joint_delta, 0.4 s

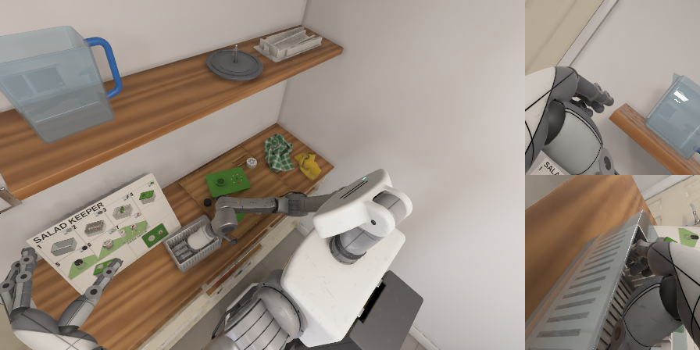R joints 29 12 -48 98 -151 63 148, 474 139 39, 38 -2 -92, 8 100 1, 104, tips 8 -20 127, 25 135 118, 5 131 122, -12 136 115. L joints 8 57 75 136 -98 86 -93, 361 410 635, 77 -62 -15, -64 -73 -24, 104, tips 9 10 133, 25 -112 135, 6 -113 135, -11 -113 131. Torso joints 885. Base. Camera 91 331 1083, 35 -52 -78, -70 -70 15

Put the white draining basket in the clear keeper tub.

R501499498494498504500500t500499500i500492508m501492507r500490508 L500501499499499500500500 B500500500
